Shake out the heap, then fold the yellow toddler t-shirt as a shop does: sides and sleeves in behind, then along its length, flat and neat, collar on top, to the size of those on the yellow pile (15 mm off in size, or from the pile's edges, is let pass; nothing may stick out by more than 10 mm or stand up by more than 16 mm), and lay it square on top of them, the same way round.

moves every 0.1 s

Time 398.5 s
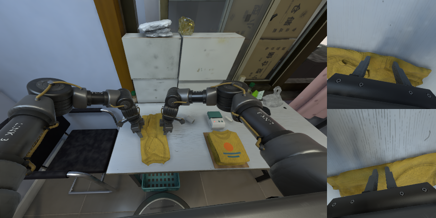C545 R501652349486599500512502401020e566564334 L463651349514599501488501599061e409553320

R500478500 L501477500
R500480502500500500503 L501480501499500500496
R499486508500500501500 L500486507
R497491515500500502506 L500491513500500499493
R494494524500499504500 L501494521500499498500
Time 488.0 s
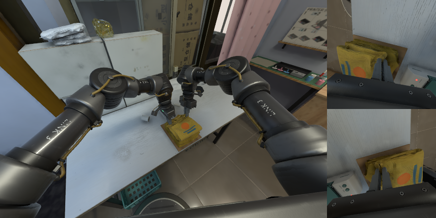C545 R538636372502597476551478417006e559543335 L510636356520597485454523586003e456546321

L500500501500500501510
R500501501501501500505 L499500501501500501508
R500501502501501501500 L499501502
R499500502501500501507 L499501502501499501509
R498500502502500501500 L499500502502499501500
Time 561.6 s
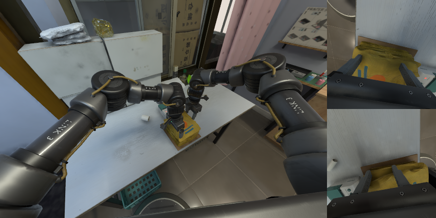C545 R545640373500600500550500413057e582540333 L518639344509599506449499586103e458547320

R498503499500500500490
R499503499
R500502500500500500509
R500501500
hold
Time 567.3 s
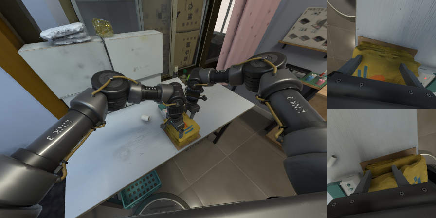C545 R542637371500600500546500411056e581539333 L518639344509599506449499586103e458547320

R513491507499499502500
R513490507499499502500
R510487503498499503500
R505485498498499503500
R503484494498499503500
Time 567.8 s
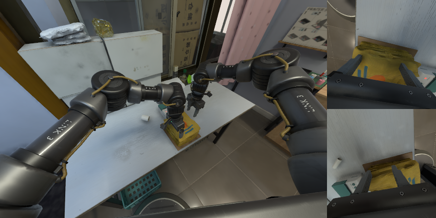C545 R547631373495600497548500412056e586535331 L518639344509599506449499586103e458547320

R504483493498499503500
R504484494499499503500
R503488494499499503500
R501494496
hold
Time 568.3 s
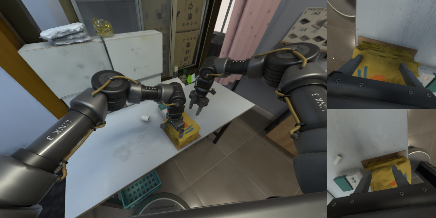C545 R548624370491599495550500413056e592532329 L518639344509599506449499586103e458547320

hold
hold
hold
R496501498499499500503
R490502495498498501506
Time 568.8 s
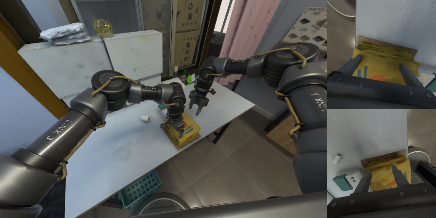C545 R547625369491599494550500414058e591532330 L518639344509599506449499586103e458547320

R484504492498496502500
R481505491498496503503
R479506490498496503500e492501503
R479507489497496503504e489503504
R481508490497496503500
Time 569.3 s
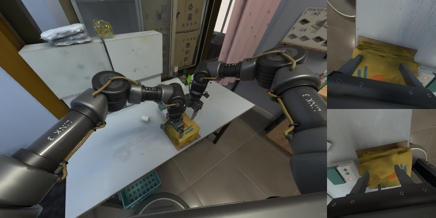C545 R538628364487599489556499417069e588534331 L518640344509599506449499586103e458548320

R486508493498496502500
R492508497
R498509499
R501510501500501501500
R502510501
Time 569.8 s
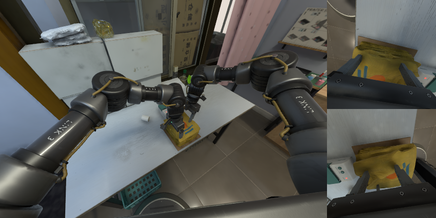C545 R535633363485598488558499418069e586538332 L518640344509599506449499586103e459548320

R502510501500501500500
R501510501
R501508501
R501507501500501500500
R502506501
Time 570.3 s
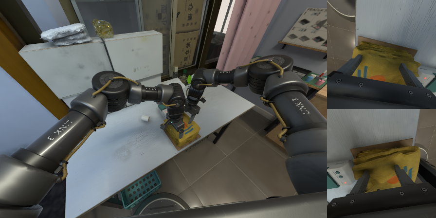C545 R536637364485598488557499418069e586541332 L518640344509599506449499586103e458548320

R502506501500501500500
R501505501500502500500
R501504501
R502502501500502500500
hold
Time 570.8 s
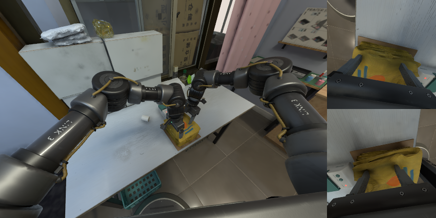C545 R537638364485598489554499416069e586542332 L518640344509599506449499586103e458548320

R502501501500502500500
R503501501500502500500
R503501502500502500500
R503500502500502500500
R503500502500502500500
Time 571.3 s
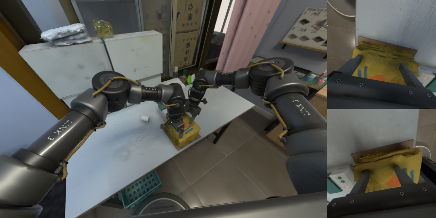C545 R538639365484598489552499414069e588542332 L518640344509599506449499586103e458548320

R503500501500502500500
R502501501
R501501501500501500500
hold
R501500501500501499500
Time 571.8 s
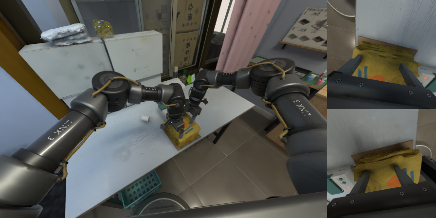C545 R539639365484598490550499413069e588543332 L518640344509599506449499586103e458548320

hold
hold
hold
R500497500 L500498500
R500493500 L500495500
R500489500 L500490500
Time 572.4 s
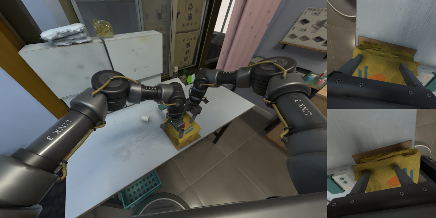C545 R539637365485598490550499413069e588542332 L518638344509599506449499586103e458547320

R499487500 L499487500
R499486499 L499485500
R500485500500500500508 L499485500
R503485503 L495485502499500499500
R506486507499500499516 L489485505499500498503e487486502
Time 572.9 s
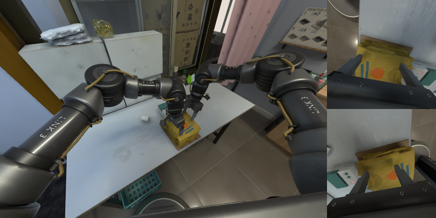C545 R540630366484598490549499413077e589537331 L516631345509599506448500586103e456543321

R509486512 L483484509e480486503
R510485515500499498509 L479484510500501497500e476487503
R512485517500499498500e490487500 L475483512499502497500e470490504
R514485517500500497509 L474484512499502497500e468491503
R513486517 L475485512499501497500e470492502
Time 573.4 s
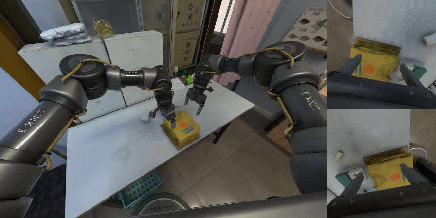C545 R545622374488599489550496413102e585532331 L505623350514599505450503587106e444537322

R513488516500500498508 L476487511499501497504e473493501
R511490513500500498500 L480489509500501497500e477493500
R508493510500500498500 L485492507500501498500
R504496505 L491495503
R502498502
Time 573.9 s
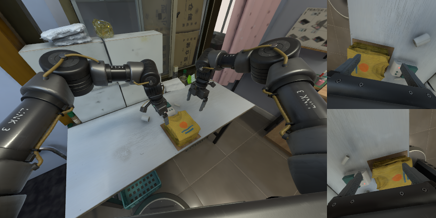C545 R550619379490599489550495413110e581530332 L498619354518598504452505587110e434534322

hold
hold
hold
R499500500
hold
L500500500
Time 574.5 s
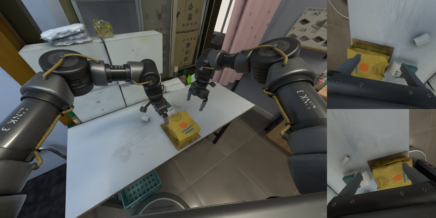C545 R550619379490599489550495413110e581530332 L498619354518598504452505587110e434534322

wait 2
R500501496501500500487 L500500500
R499503493502500500473
R499505489503500500500
R499505486504500500475
R499506483504500500500
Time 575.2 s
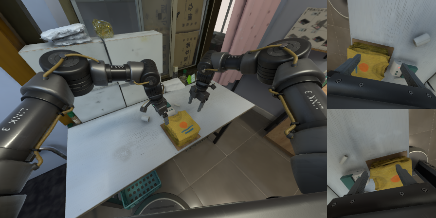C545 R549621375491599493550498413070e587530330 L498619354518598504452505587110e434534322

R498507481505500500486
R498509480505501500500
R497509479505501500486
R498509479505500500500
R498510480505500500487
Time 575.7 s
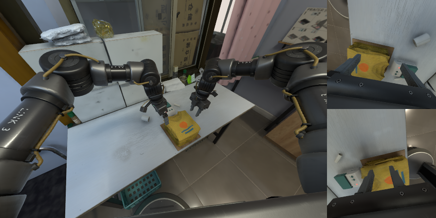C545 R548625365491600502549506413042e597531327 L498619354518598504452505587110e434534322

R499510482504500500500
R498510484504501500486
R498510488503501500500
R498510490503500500500
R499510494
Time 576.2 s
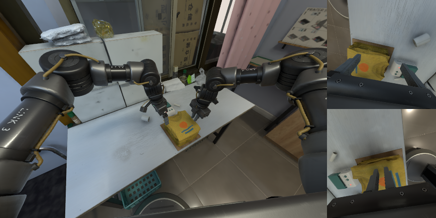C545 R547630358491599508549512413015e602534326 L498619354518598504452505587110e434534322

R500511497
R501513500
R501513501
R500513500
R500512500
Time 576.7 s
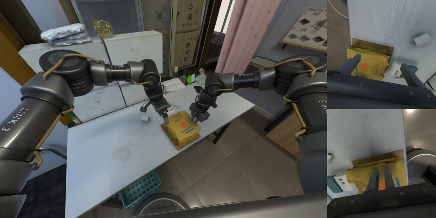C545 R547636357491599509549512414015e602538326 L498619354518598504452505587110e434534322

R500510500
R500508500500500500507
R499504500
R498502502499500499514
R498500503
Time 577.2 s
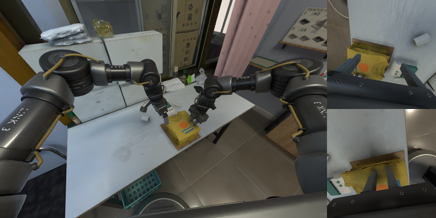C545 R547639358491599509549512414029e601541327 L498619354518598504452505587110e434534322

R498501504498499499508
R497500504498499499500
R497501504497499498507e489496504
R497500505
R497501505498500499507
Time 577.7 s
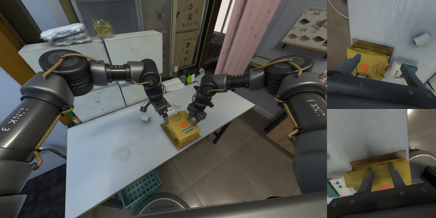C545 R546639360494600504550507414044e596539329 L498618354518598504452505587110e434534322

R497501504498500499500
R498501503
hold
hold
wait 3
R499500501500500500508
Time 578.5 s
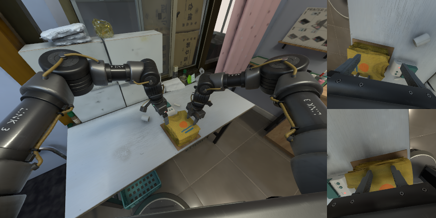C545 R545639361494600503550505414051e594539330 L498618354518598504452505587110e434534322

R499500502500499500515
R498501504
R497501504499500499517
R497501504
R497501504499500500508
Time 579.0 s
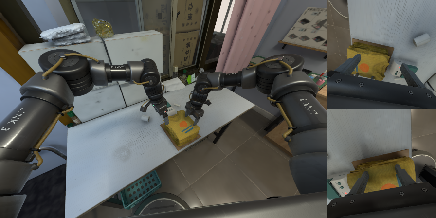C545 R544639363495600501551504414079e591539331 L498618354518598504452505587110e434534322

R497501505500500500500
R497501505500500500508
R497500505500500499500
R497501504499500499507
R497500504
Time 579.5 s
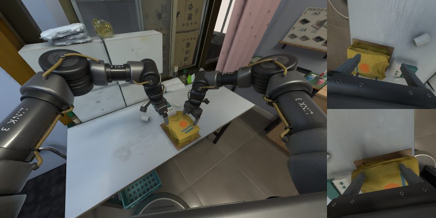C545 R543639365496600500551502414095e588540332 L498618354518598504452505587110e434534322

R498501503499500500500
hold
R500501501499500499500
hold
R499501501499500499500
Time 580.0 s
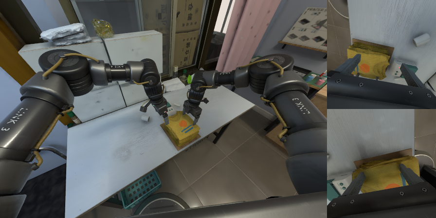C545 R542639366497600499551500414095e586540332 L498618354518598504452505587110e434534322

hold
R500501500
hold
hold
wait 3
R500497500
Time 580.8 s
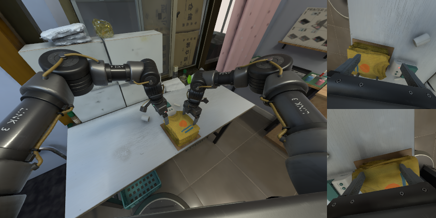C545 R542639366497600498551500414095e585540332 L498618354518598504452505587110e434534322

R500493500
R500488500
R500485500
R500483500
R500483500500500500503
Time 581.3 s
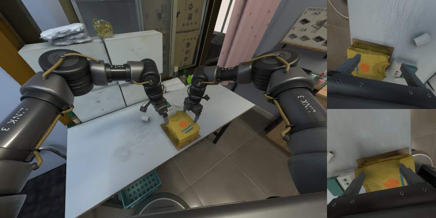C545 R542632366497600498551500414095e586536332 L498618354518598504452505587110e434534322

R501484503499500501500
R504485507498500501506
R506485511497500502500
R507485514497500502503
R509485515497500502500
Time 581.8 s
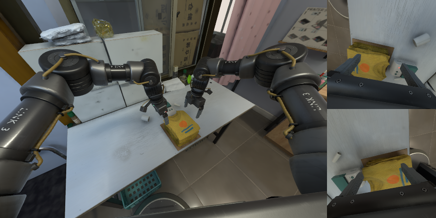C545 R545625371495600494551498414104e586532331 L498618354518598504452505587110e434534322

R509486516497501502503
R509487516497501502500
R509488515497501502503
R507490513497500502500
R505493509
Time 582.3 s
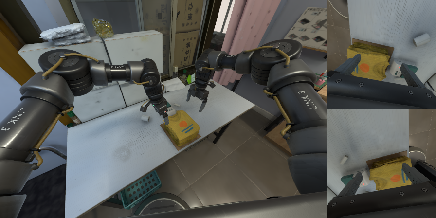C545 R549619378491599489550495414110e582531332 L498618354518598504452505587110e434534322

R503496505499500501500
hold
hold
hold
hold
L502502499500503501491
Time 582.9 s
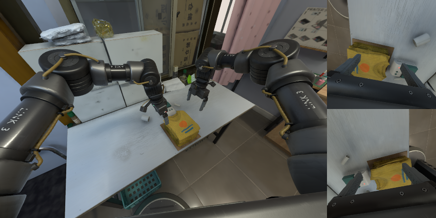C545 R550618379490599489550495414110e581531332 L498618354517598504452505587110e434534322

L504504498501506503482
L507507497502508504500
L510508497502510505474
L511510496502511505500
L512511496502512506491
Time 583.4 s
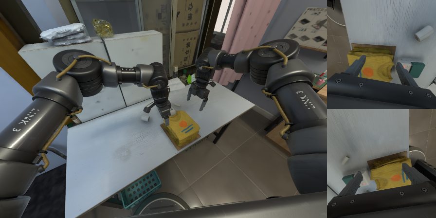C545 R550618379490599489550495414110e581531332 L502622352511599505466499594077e442534322

L512513495502512506500
L512513496502512506491
L511513496502512506500
L510513497502512505492
L509513497502510504500
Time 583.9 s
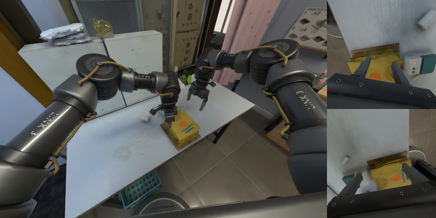C545 R550618379490599489550495414110e581531332 L507629351502600506487494599057e454536320

L507513498502509504500
L504514499
L501515500501500501500
L500515500
L500513500500498500500
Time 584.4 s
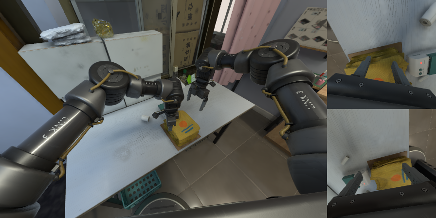C545 R550618379490599489550495414110e581531332 L509636350499600508492492599057e459541320

L501510500500498500500
L501508500500497500497
L501506501500497500497
L500505500500498500497
L500504500500498500500
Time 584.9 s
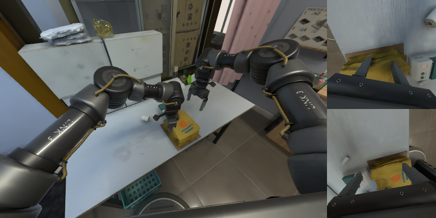C545 R550618379490599489550495414110e581531332 L509640350499600508487492599054e461544319

L500503500
L500502500
hold
hold
L500501500500499500503
L500501500500498500505
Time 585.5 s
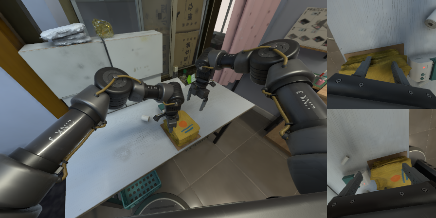C545 R550618379490599489550495414110e581531332 L509640351499600508486492599059e461545320

L499501501
L499501502499498500500
L498501502499497500500
L498501502499497500504e501499500
Le501497500
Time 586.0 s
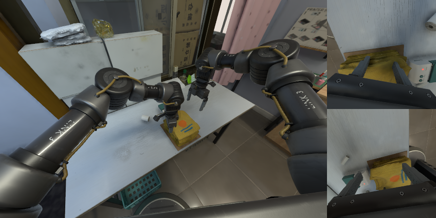C545 R550618379490599489550495414110e581531332 L509641351499600507482493598063e461545319

L499501502500498500503
L499501502499497500500
hold
hold
hold
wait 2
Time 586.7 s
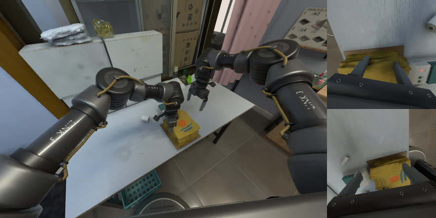C545 R550619379490599489550495414110e581531332 L509641352499600506479493598065e462545319

L498501501500499500500
L498501501500499500503
L498501501500498500500
L499501501500498500505
hold
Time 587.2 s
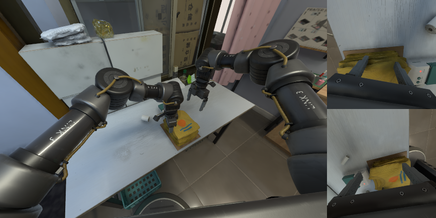C545 R550619379490599489550495414110e581531332 L508641352499600507477493597070e461545319

L499501501500499500500
hold
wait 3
L499497501
L499493501
L499489501
